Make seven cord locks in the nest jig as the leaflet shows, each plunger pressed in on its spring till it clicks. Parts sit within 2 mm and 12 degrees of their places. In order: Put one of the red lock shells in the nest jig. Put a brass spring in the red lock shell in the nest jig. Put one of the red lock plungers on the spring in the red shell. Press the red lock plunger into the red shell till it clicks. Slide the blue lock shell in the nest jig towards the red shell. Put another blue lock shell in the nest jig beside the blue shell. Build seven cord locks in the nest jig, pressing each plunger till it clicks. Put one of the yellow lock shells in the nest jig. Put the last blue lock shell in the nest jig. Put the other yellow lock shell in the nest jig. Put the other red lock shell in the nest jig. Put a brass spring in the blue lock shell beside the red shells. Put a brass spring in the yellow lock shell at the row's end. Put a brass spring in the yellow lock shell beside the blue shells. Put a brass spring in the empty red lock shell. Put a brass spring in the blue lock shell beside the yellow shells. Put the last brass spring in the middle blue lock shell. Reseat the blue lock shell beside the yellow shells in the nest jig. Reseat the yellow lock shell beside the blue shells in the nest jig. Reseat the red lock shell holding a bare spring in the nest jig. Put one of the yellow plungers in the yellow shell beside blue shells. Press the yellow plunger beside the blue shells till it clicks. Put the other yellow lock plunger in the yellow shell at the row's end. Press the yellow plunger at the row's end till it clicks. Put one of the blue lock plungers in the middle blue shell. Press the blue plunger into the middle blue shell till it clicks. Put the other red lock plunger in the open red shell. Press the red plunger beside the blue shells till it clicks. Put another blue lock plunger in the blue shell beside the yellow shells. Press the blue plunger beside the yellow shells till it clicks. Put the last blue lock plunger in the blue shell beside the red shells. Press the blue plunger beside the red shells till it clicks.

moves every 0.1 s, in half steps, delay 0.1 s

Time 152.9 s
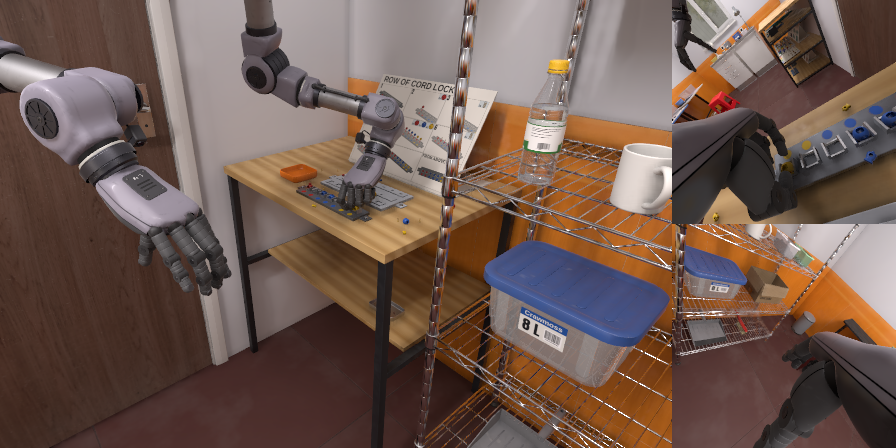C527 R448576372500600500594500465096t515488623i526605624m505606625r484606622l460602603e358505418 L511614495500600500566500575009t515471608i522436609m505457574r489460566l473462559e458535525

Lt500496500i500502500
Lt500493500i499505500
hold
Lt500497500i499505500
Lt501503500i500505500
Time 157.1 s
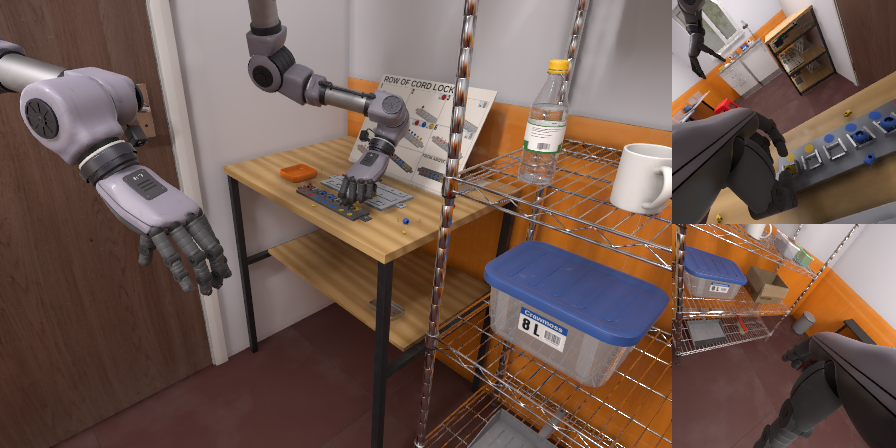C527 R448576372500600500594500465096t515488623i526605624m505606625r484606622l460602603e358505418 L511612496493600495566509575008t515470608i522437609m505457574r489460566l473462559e462534527

L500508500
L500506500
hold
hold
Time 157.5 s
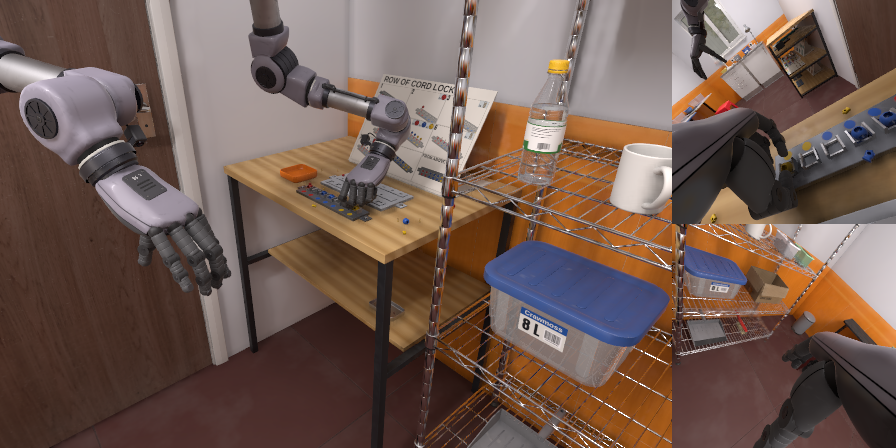C527 R448576372500600500594500465096t515488623i526605624m505606625r484606622l460602603e358505418 L511614496492599494566510574008t515470608i522437609m505457574r489460566l473462559e463535526

Lt500499500i500501500
Lt500495500i500505500
hold
Li500505500
Lt500498500i500505500
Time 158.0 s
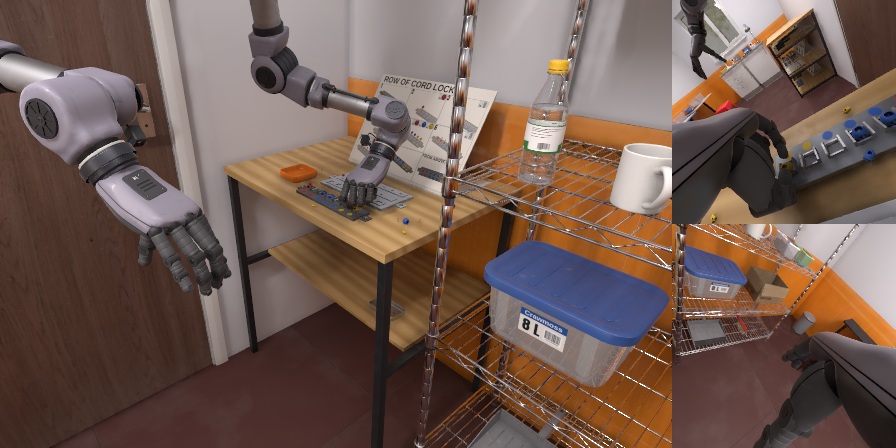C527 R448576372500600500594500465096t515488623i526605624m505606625r484606622l460602603e358505418 L511614495492599494566510575003t515467608i522441609m505457574r489460566l473462559e463535526

Lt500498500i500505500
Lt500501500i500505500
Lt500500499i500501499
Lt501497498i500502498m500500497r500500498l500500498
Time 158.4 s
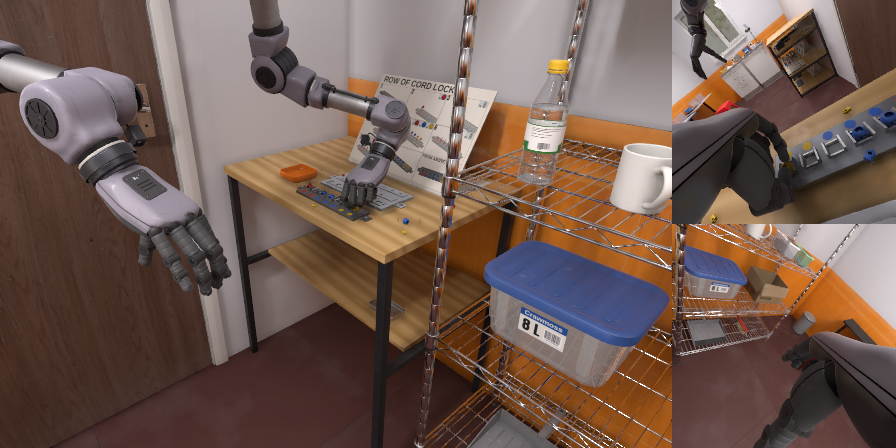C527 R448576372500600500594500465096t515488623i526605624m505606625r484606622l460602603e358505417 L511613495492599494566510575000t515466609i522445610m505457574r489460566l473462559e463535526

Lr500500497
Lt501495499i500503499m500500497l500500497
Lm500500497r500500497
Lm500500497r500500497l500500498
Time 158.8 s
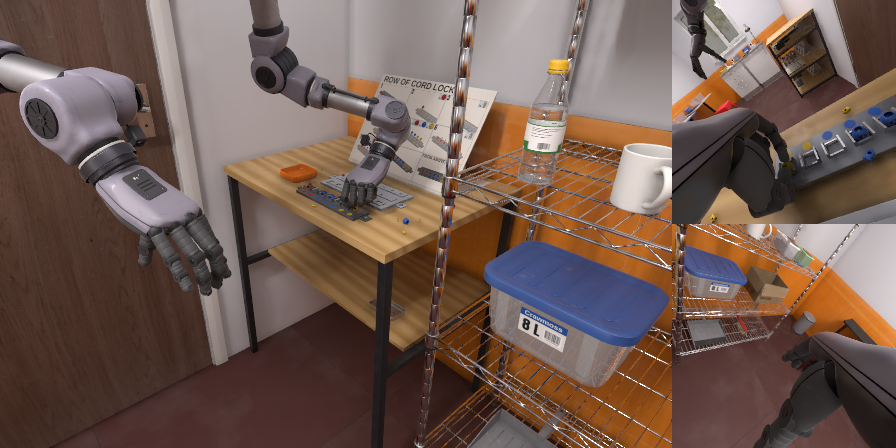C527 R448576372500600500594500465096t515488623i526605624m505606625r484606622l460602603e358505417 L511614495492599494566510575000t515465609i522445610m505457571r489460563l473462557e463535526

Lt501496498m500500497l500500498
L498500500503500496500i500504498m500500497r500499498l500499498
L498498500508500491500
L496498497514500482500
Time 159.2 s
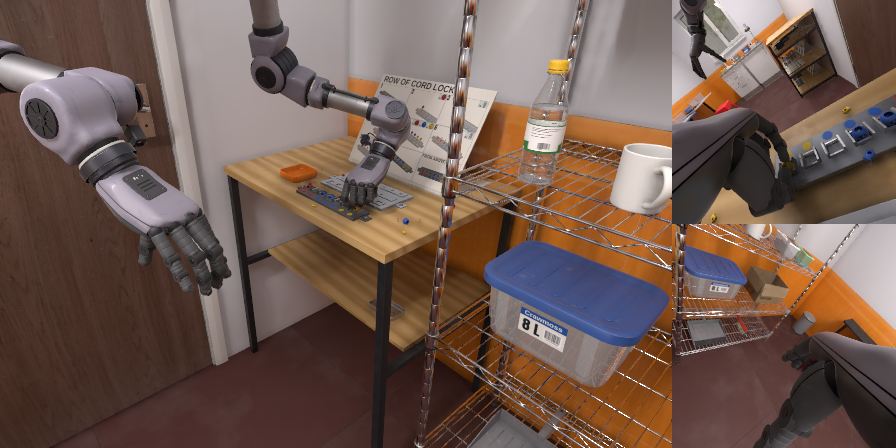C527 R448576372500600500594500465096t515488623i526605624m505606625r484606622l460602603e358505418 L511613496492600495566509575000t515465609i522445610m505456567r489459560l473462555e462535526

L496498497519500477500
L495500495521500473500
L495502495521500473500
L496502497518500479500
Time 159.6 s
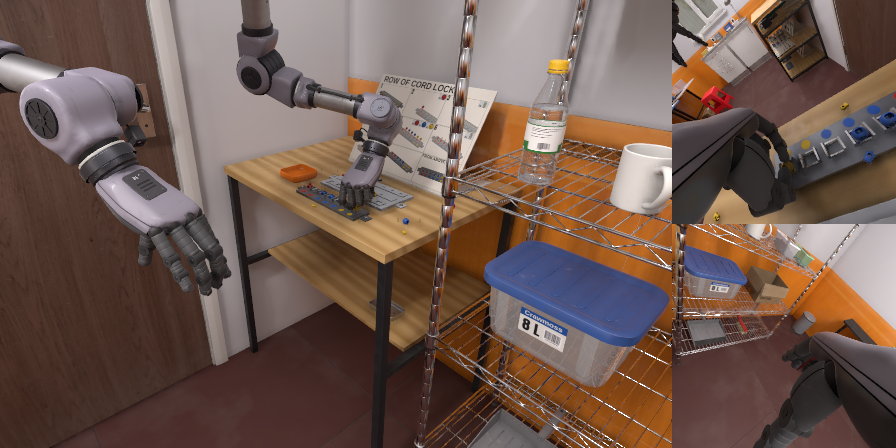C527 R448576372500600500594500465096t515488623i526605624m505606625r484606622l460602603e358505418 L511613495507600507566490575000t515465609i522445610m505456566r488459559l473461554e454535523

L498502500513500486500
L500502500
hold
hold
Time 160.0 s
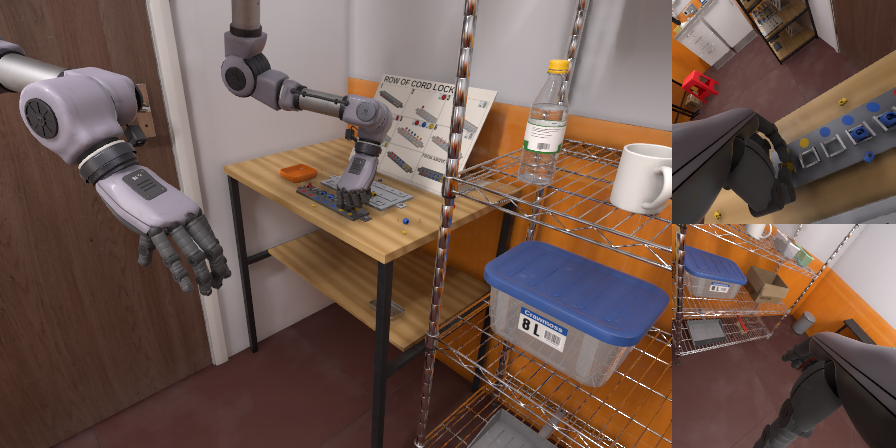C527 R448575371500600500594500465096t515488623i526605624m505606625r484606622l460602603e358505418 L511614495518597516564477573000t515465609i522445610m505456566r488459559l473461554e447536518

Lt500498499i500502499
Lt500500501i500501500
Lt500501500i500499500
hold
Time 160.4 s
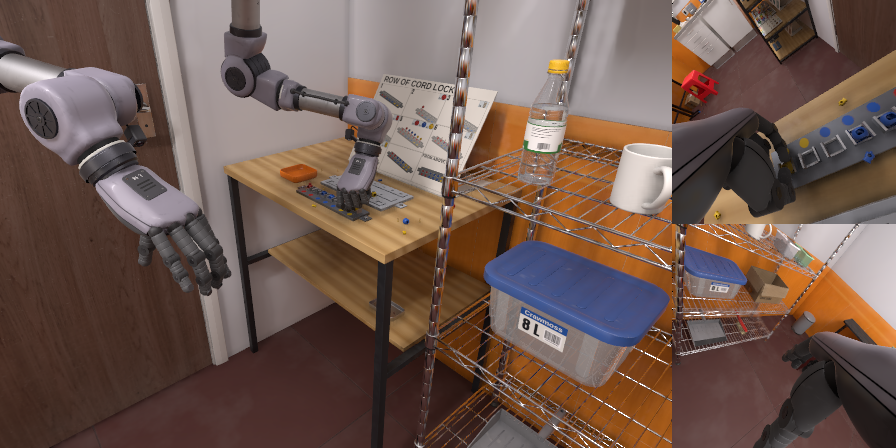C527 R448576372500600500594500465096t515488623i526605624m505606625r484606622l460602603e358505418 L511614495518597516564477573000t515466609i522445610m505456566r488459559l473461554e447536518

Lt500502499i500498500
Lt500503500i500495500m500500502r500501502l500501502
Lt500502500m500500505r500501504l500501503
Lt501500500m500500506r500501505l500501504
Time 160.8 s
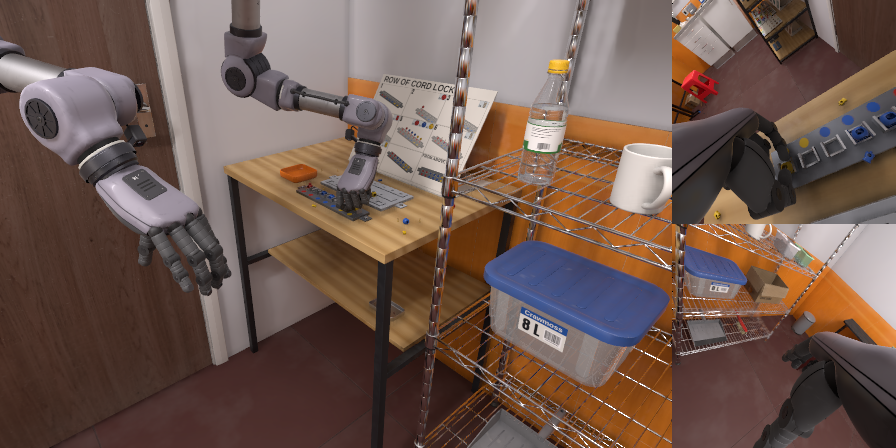C527 R448576372500600500594500465096t515488623i526605624m505606625r484606622l460602603e358505417 L511614495518597516564477573004t515468609i522442610m505457567r489459560l473462555e447536518

Lt500499500m500500505r500500504l500500503
Lm500500503r500500503l500500502
L500498500m500500502
L500494500l500500501
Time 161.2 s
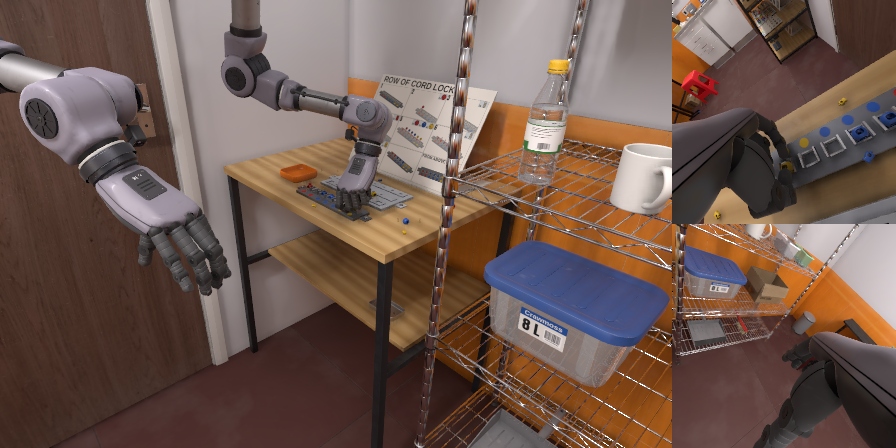C527 R448576372500600500594500465096t515488623i526605624m505606625r484606622l460602603e358505417 L511613495518597516564477573004t515467609i522440610m505457573r489460566l473462559e447536518

L500488500498500502500t500503500i500497500
L502480500492500509500
L504478503489500514500
L505480505484500519500
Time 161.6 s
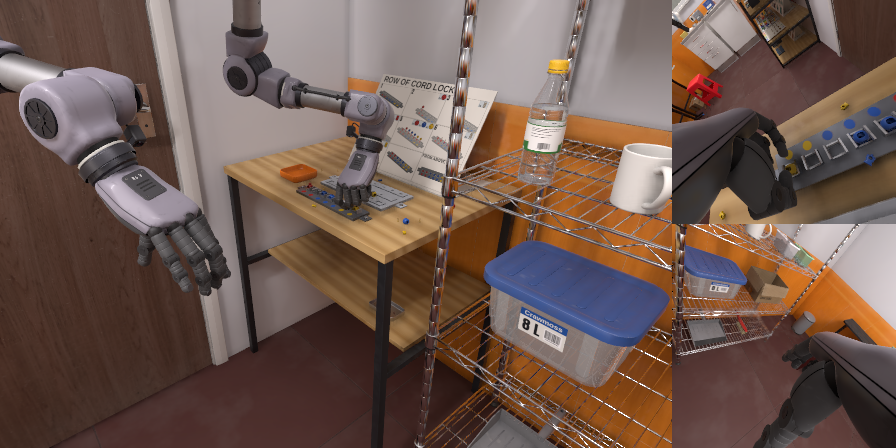C527 R448576371500600500594500465096t515488623i526605624m505606625r484606622l460602603e358505417 L511611495514598512565481574008t515470609i522437610m505457574r489460566l473462559e448535520

L504486503484500519500
L502492502487500514500
L500498500493500507500
L500500500497500504500
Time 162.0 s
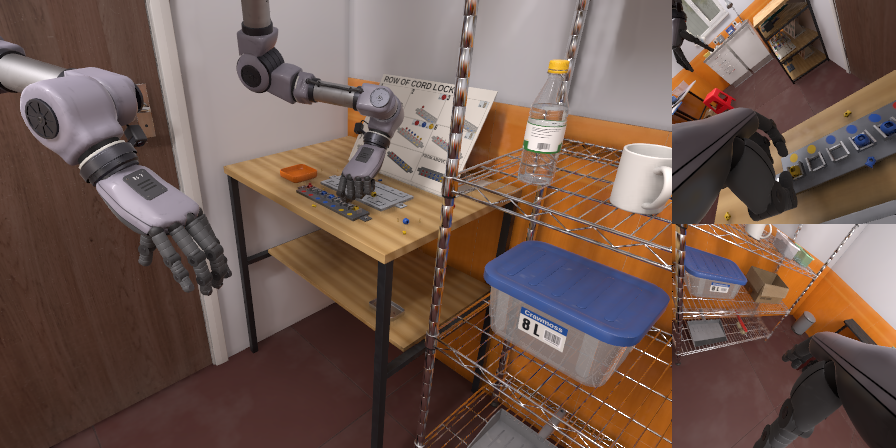C527 R448576372500600500594500465096t515488623i526605624m505606625r484606622l460602603e358505417 L511608495503600503566496575009t515470609i522437610m505457574r489460566l473462559e454534526

L500500500
hold
hold
hold
L502488498500498502500
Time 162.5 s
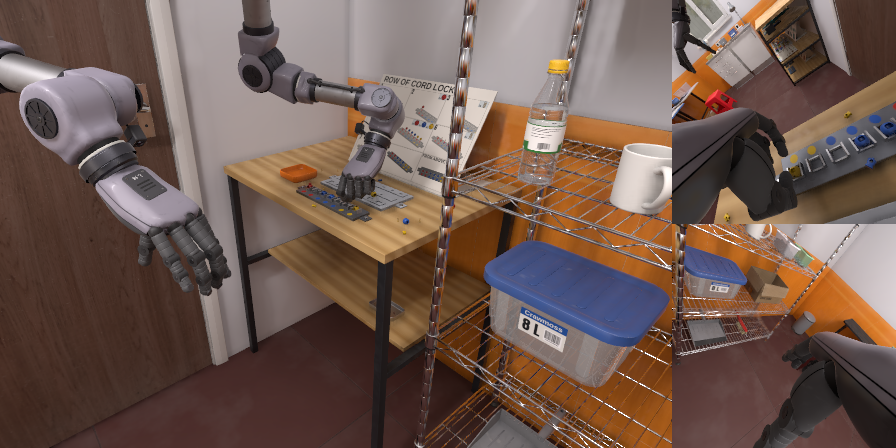C527 R448576372500600500594500465096t515488623i526605624m505606625r484606622l460602603e358505417 L511608495502600503566497575009t515470609i522437610m505457574r489460566l473462559e455534526

L507478497499494504500
L519476495500480510500
L534482490501466516500
L548488485501454525500
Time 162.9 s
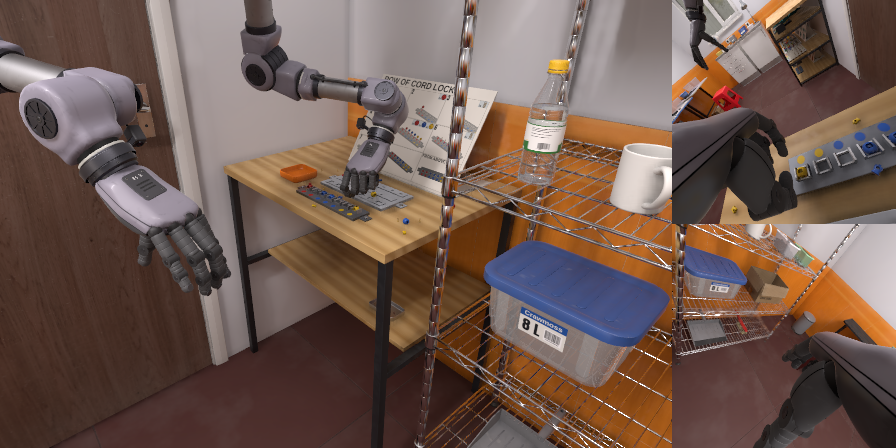C527 R448576372500600500594500465096t515488623i526605624m505606625r484606622l460602603e358505417 L514604494495600503556500583009t515470609i522437610m505457574r489460566l473462559e459533529

L556492482501446529500
L558494482500442531500
L556498484501442529500
L554504484501442529500
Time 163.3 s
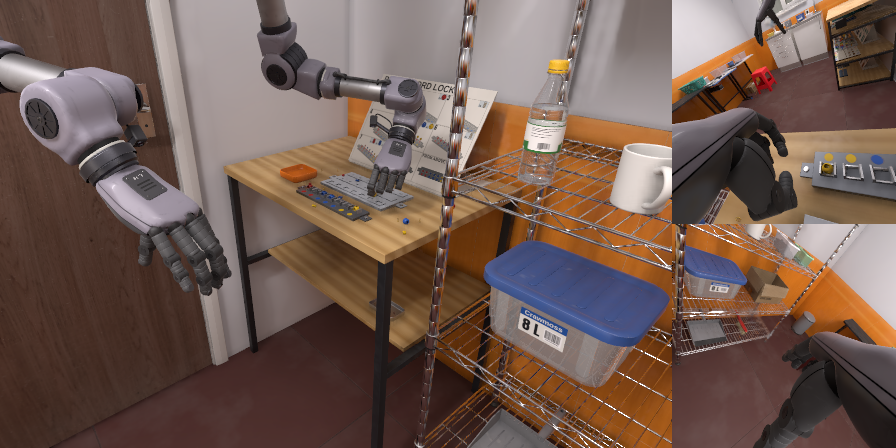C527 R448576372500600500594500465096t515488623i526605624m505606625r484606622l460602603e358505417 L524603491476597499524507597009t515470609i522437610m505457574r489460566l473462559e469533529

L556508484500442531500
L556510484500442531500
L554514486501444529500
L547518487501448525500
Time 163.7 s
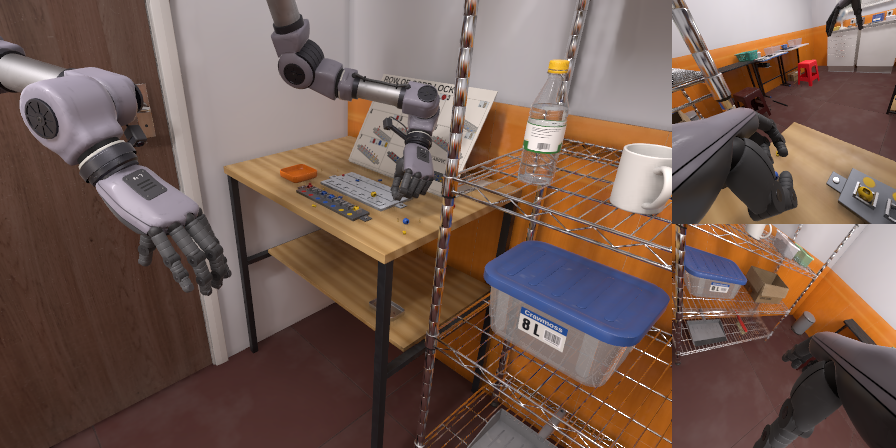C527 R448575372500600500594500465096t515488623i526605624m505606625r484606622l460602603e358505418 L535604487458590485480507598009t515470609i522437610m505457574r489460566l473462559e479532527

L543524488500452522500
L534528490501462516500
L523528494502476511500
L511520496501488506500
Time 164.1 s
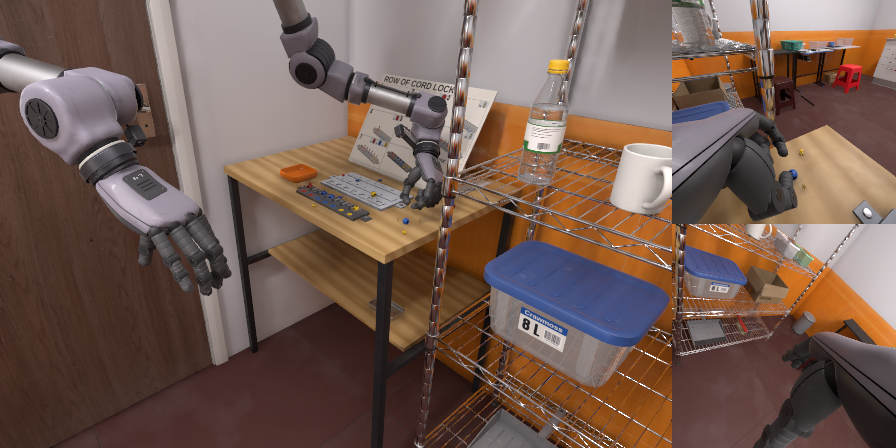C527 R448576372500600500594500465096t515488623i526605624m505606625r484606622l460602603e358505418 L543609484451583472451501587009t515470609i522437610m505457574r489460566l473462559e485532524

L504510499
L500504500
L500502500500500498500
hold
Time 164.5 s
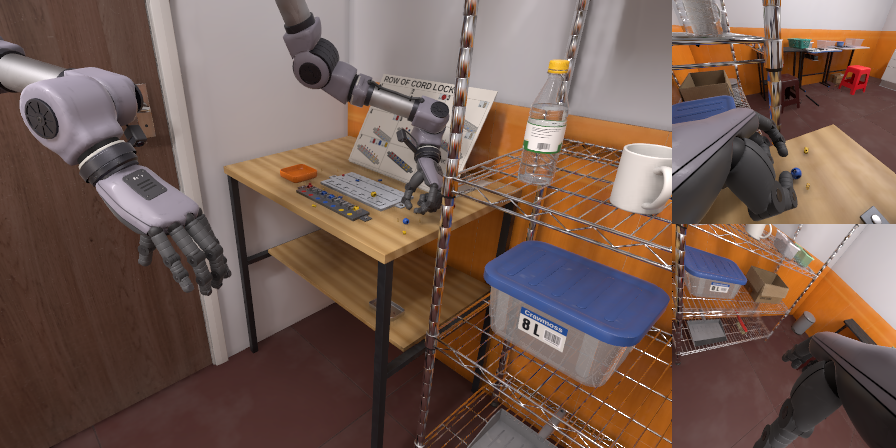C527 R448576372500600500594500465096t515488623i526605624m505606625r484606622l460602603e358505418 L543611484451582470448500586009t515470609i522437610m505457574r489460566l473462559e488531522

hold
L489506496500496500500
L481514490500492500500
L479518490
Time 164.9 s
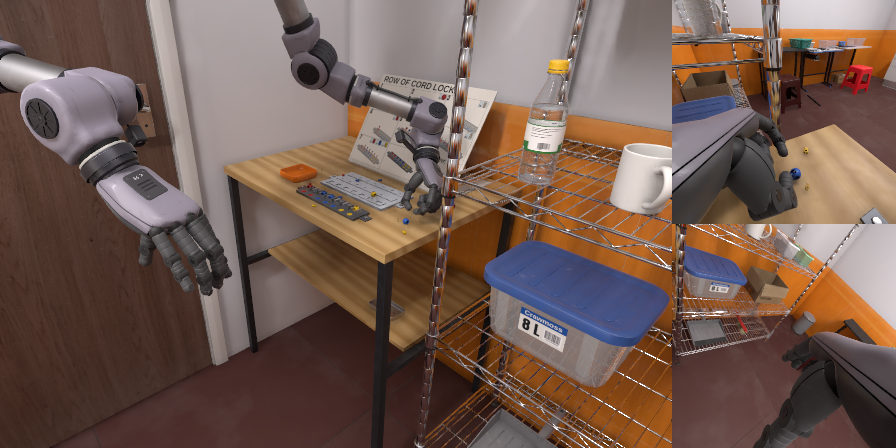C527 R449576372500600500594500465096t515488623i526605624m505606625r484606622l460602603e358505417 L542612483452582470447500585009t515470609i522437610m505457574r489460566l473462559e487532522

L491516492
L498514498
L500510500
L500508500
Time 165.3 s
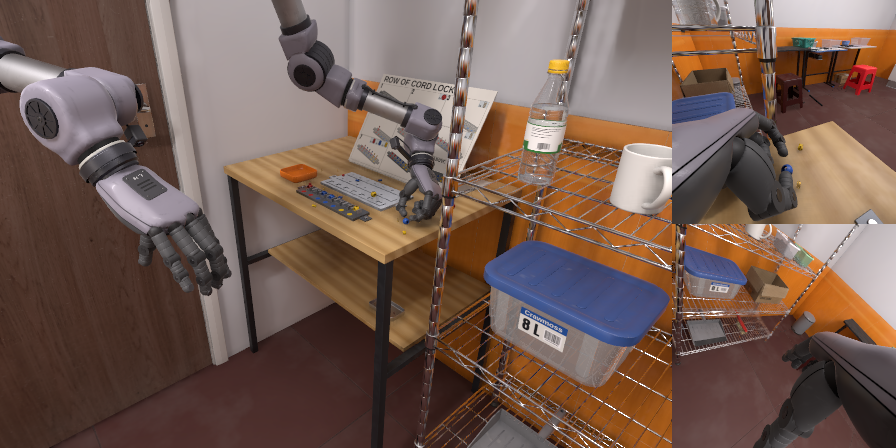C527 R448575372500600500594500465096t515488623i526605624m505606625r484606622l460602603e358505418 L540615482452582469445500584009t515470609i522437610m505457574r489460566l473462559e485533521

hold
hold
hold
Lt501494500i500504500
Lt500493500i499505500
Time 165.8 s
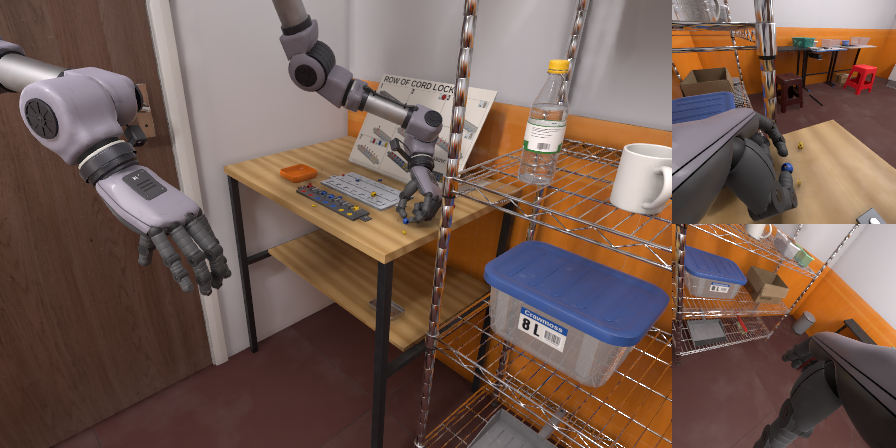C527 R448576372500600500594500465096t515488623i526605624m505606625r484606622l460602603e358505418 L541616482452582469445500584008t515470609i522437610m505457574r489460566l473462559e486533520

Li499505500
Li500505500
Lt500498500i499505500
Lt501501500i500503500
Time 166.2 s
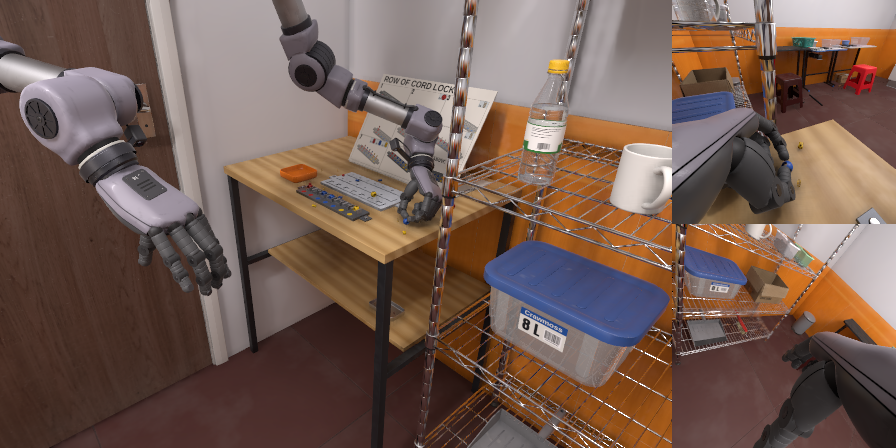C527 R448576372500600500594500465096t515488623i526605624m505606625r484606622l460602603e358505418 L541616482452582469445500584000t515464609i522443610m505457574r489460566l473462559e486533520

Lt501500498i500502498r500500499
Lt501499498i500503497m500500497r500500497l500500497
L500502500t500495498i499504498
Lm500500497r500500497
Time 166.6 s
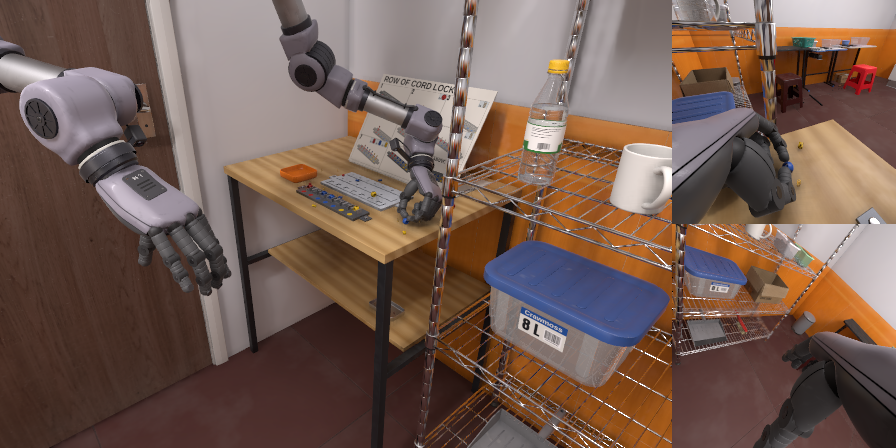C527 R448576372500600500594500465096t515488623i526605624m505606625r484606622l460602603e358505417 L540616482452582469445500584000t516465608i522444609m505457572r489460564l473462558e486533520

L500500500m500500497r500500497l500500498
Lt501496499m500500497l500500498
Lm500500497r500499498
L498494500
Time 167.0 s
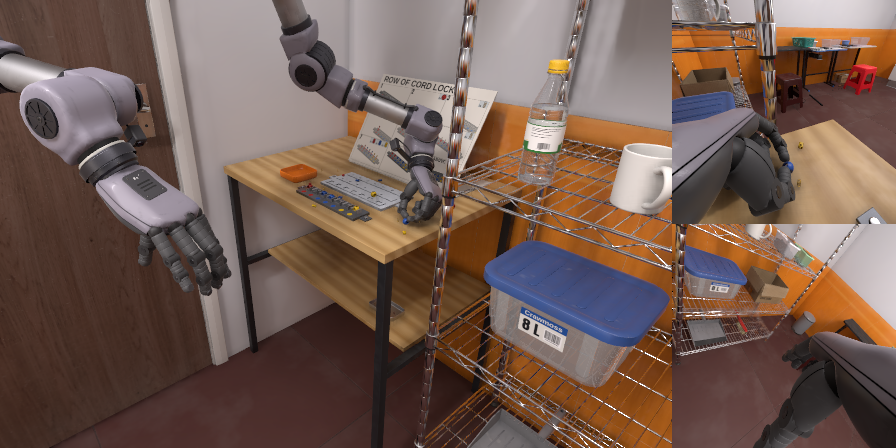C527 R448576372500600500594500465096t515488623i526605624m505606625r484606622l460602603e358505417 L541616482452582469445500584000t515465609i522444610m505457569r489460561l473462555e486533520

L498482500m500499498r500499498l500499499
L493470503500506498500
L486466510500514492500
L475468516498522487500
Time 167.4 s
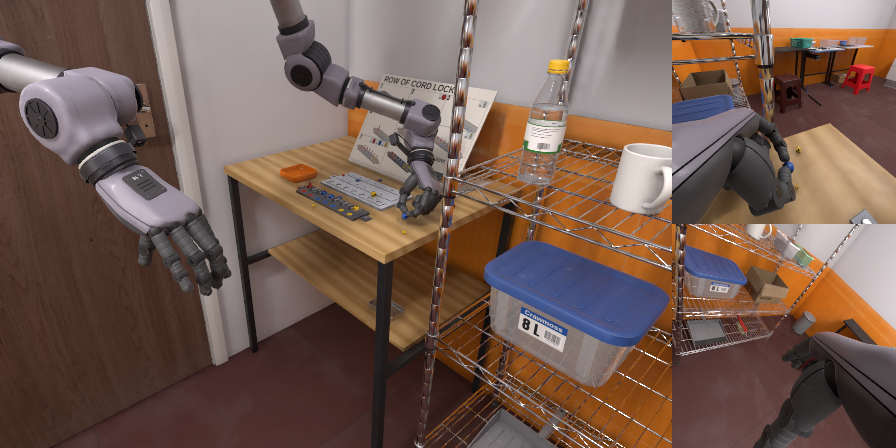C527 R448576372500600500594500465096t515488623i526605624m505606625r484606622l460602603e358505417 L540611482452583470448501585000t515465609i522444610m505456566r488459559l473461554e483533522

L466476520499530486500
L461480521499534484500
L461486521499534484500
L459490523499536484500
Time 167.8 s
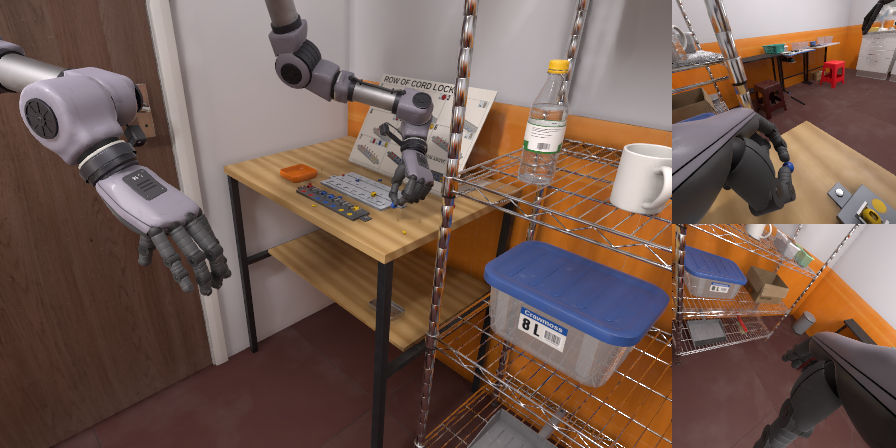C527 R448575371500600500594500465096t515488623i526605624m505606625r484606622l460602603e358505417 L533607487457588479467506594000t515465609i522444610m505456566r488459559l473461554e477532529

L459492523497536483500
L459492523497536481500
L461494525499534482500
L459496523499534484500
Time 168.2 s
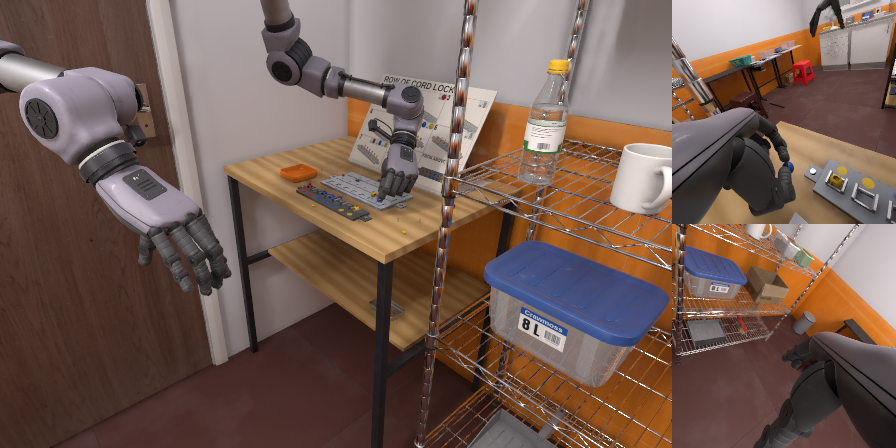C527 R448576372500600500594500465096t515488623i526605624m505606625r484606622l460602603e358505417 L525605492465593489494510599000t515465609i522444610m505456566r488459559l473461554e471531533

L459498521499536484500
L459500523499536484500
L459500525499536484500
L459500525499534484500
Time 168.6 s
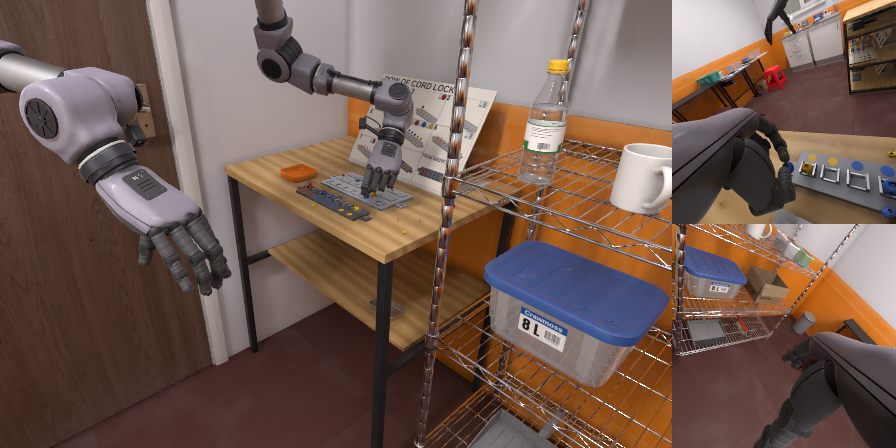C527 R448576372500600500594500465096t515488623i526605624m505606625r484606622l460602603e358505417 L515605498477597496523509597000t515465609i522444610m505456566r488459559l473461554e464529538

L459502523499534482500
L459504523499534484500
L459506525499536484500
L461508523499534484500
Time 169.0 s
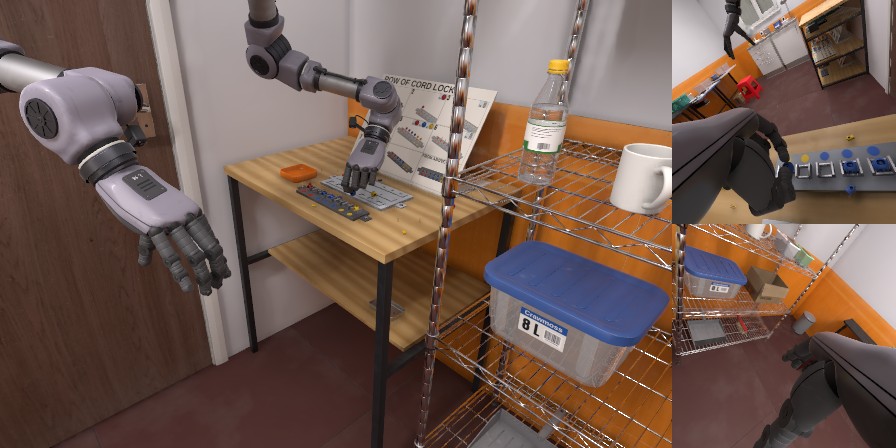C527 R448576372500600500594500465096t515488623i526605624m505606625r484606622l460602603e358505417 L508605502488599499545506589000t515465609i522444610m505456566r488459559l473461554e458528540

L463510522499530484500
L468512518498526487500
L477514514500520492500
L486514508501514494500
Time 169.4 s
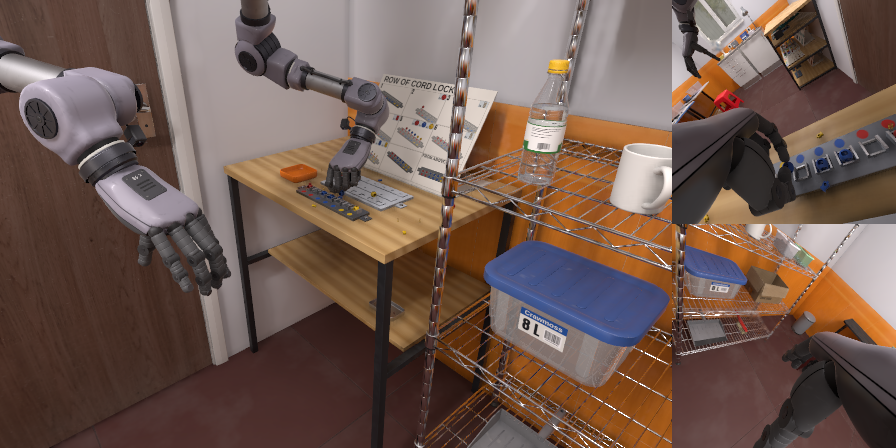C527 R448576372500600500594500465096t515488623i526605624m505606625r484606622l460602603e358505417 L502608507498600500563502578000t515465609i522444610m505456566r488459559l473461554e451526542

L493510503
L498506502
L500502502500500500500
L500500500
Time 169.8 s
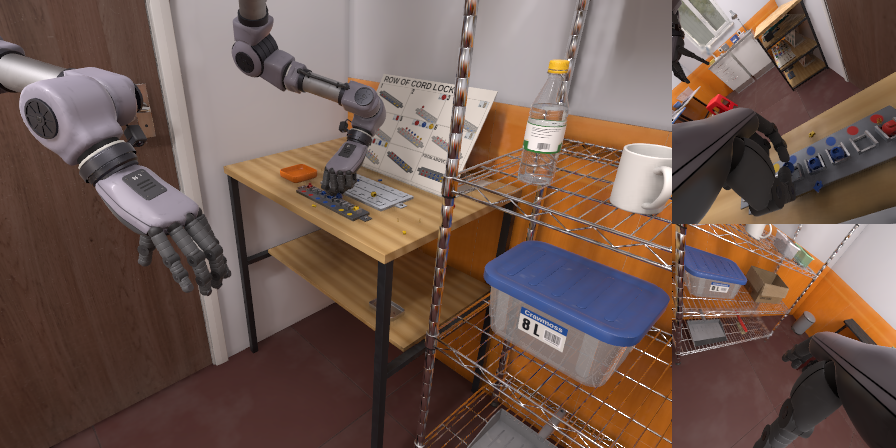C527 R448576372500600500594500465096t515488623i526605624m505606625r484606622l460602603e358505418 L500610508500600500566500575000t515465609i522444610m505456566r488459559l473461554e449527541

hold
Lt500496498i500504497
L502502498502500502500
L502506498509500508500
L503510496512500510500
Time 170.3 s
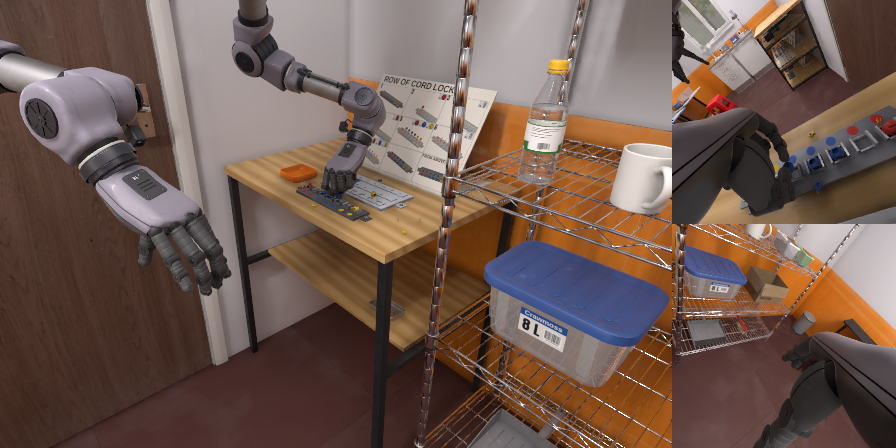C527 R448576372500600500594500465096t515488623i526605624m505606625r484606622l460602603e358505418 L500610508500600500566500575000t515465609i522445610m505456566r488459559l473461554e450527540

L503512496514500511500
L502512498516500513500
L502512498512500510500
L503510496
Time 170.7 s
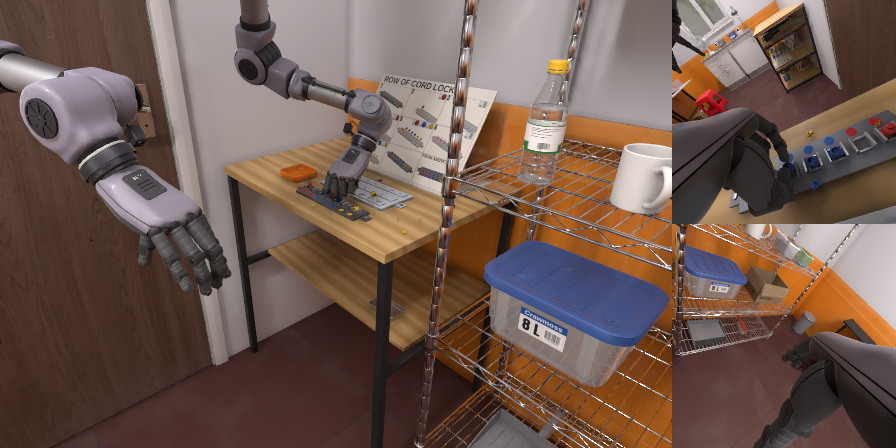C527 R448576372500600500594500465096t515488623i526605624m505606625r484606622l460602603e358505418 L500612508491599510566498575000t515465609i522445610m505456566r488459559l473461554e453531533

L500508500
L500506500t501497498
Lt500498499i500501499
L500500500t500500501i500500501
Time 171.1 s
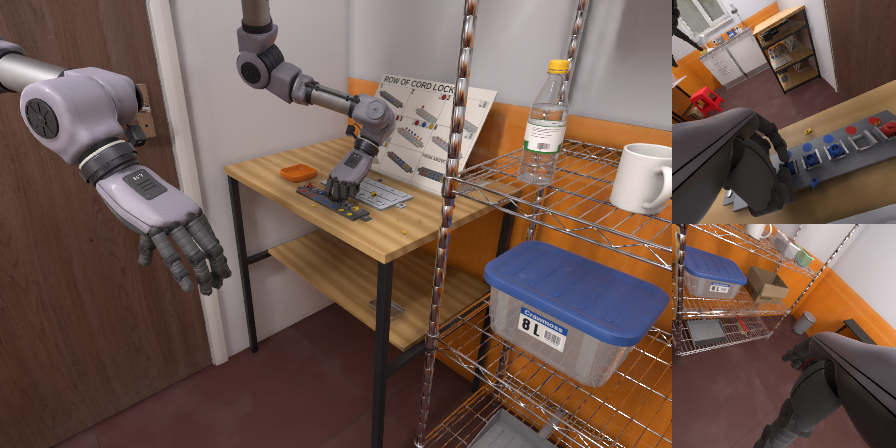C527 R448576372500600500594500465096t515488623i526605624m505606625r484606622l460602603e358505418 L501613507489599512566498575000t515465609i522445609m505456566r488459559l473461554e454533530

Lt500501500i500499500
Li500498500
Lt500502500
Lt500504500i500495500m500501503r500501503l500501502
